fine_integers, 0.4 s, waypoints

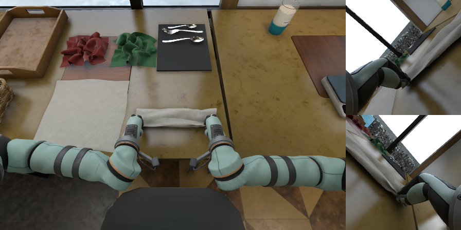R 398 -114 22, 46 1 -89, 89 1 46, 0, tips 12 32 105, 17 42 105, 3 41 105. L 398 109 22, 46 1 -89, -89 -1 -46, 0, tips 11 -34 105, 18 -39 104, 4 -42 106. Base. Head 0 52. Camera 162 0 543, 46 0 -89, 0 -100 0
39815,-11446,2165,19466,19624,4829,0,1158,3183,10530,1671,4180,10534,276,4092,10485,39758,10948,2158,-19620,19476,-4697,0,1076,-3441,10501,1792,-3896,10445,388,-4152,10615,0,0,0,10,8994

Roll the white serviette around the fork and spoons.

39658,-11451,2000,19727,19871,4465,1462,1305,2624,10406,1772,5406,10535,344,5327,10582,39623,10946,1955,-19861,19725,-4321,1474,1272,-2491,10497,1740,-5406,10553,410,-5337,10520,26,1,0,10,8989
